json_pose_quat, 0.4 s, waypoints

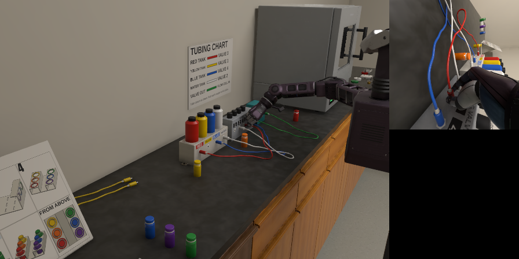R 621 -253 55, 61 -2 -79, -12 98 -12, 3, tips 12 29 104, 13 50 105, 6 38 53, -8 36 47, -19 35 42. Base. Camera -96 1279 653, 52 -78 -35, -83 -56 1
{"arm": {"position": [0.621, -0.253, 0.055], "rotation": [0.322, -0.078, 0.943, -0.038], "gripper": 0.003, "thumb": [0.012, 0.029, 0.104], "index": [0.013, 0.050, 0.105], "middle": [0.006, 0.038, 0.053], "ring": [-0.008, 0.036, 0.047], "little": [-0.019, 0.035, 0.042]}, "base": [0.000, 0.000, 0.000]}

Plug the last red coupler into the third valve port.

{"arm": {"position": [0.624, -0.253, 0.056], "rotation": [0.323, -0.078, 0.942, -0.038], "gripper": 0.000, "thumb": [0.012, 0.041, 0.100], "index": [0.015, 0.038, 0.100], "middle": [0.005, 0.038, 0.053], "ring": [-0.009, 0.036, 0.048]}}
